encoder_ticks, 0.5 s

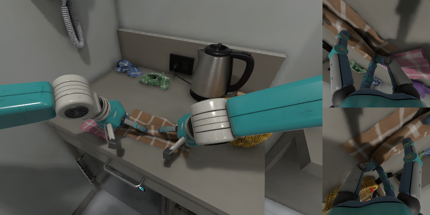R joints 63 11 -102 75 24 -52 102, 470 12 165, 55 18 -81, 81 12 57, 0, tips 0 -6 123, 75 0 122, 0 8 123, -75 0 122. L joints 22 37 -51 95 19 -53 42, 471 208 165, 53 -16 -83, -81 22 -55, 0, tips 0 3 124, 76 0 121, 0 -4 127, -75 0 122. Torso joints 559. Base. Head 13 41. Camera 158 18 531, 73 16 -66, 22 -98 0
2766,2177,890,2899,2317,1455,3203,0,0,-6,123,75,0,122,0,8,123,-75,0,122,2303,2465,1464,3124,2262,1440,2531,0,0,3,124,76,0,121,0,-4,127,-75,0,122,559,0,0,2048,2190,2518

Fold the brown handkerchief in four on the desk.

2767,2162,855,2898,2304,1455,3156,0,0,3,118,75,0,122,0,-5,116,-76,0,121,2270,2460,1461,3124,2213,1465,2544,0,0,-15,110,75,0,122,0,29,105,-76,0,122,559,0,0,2048,2192,2519
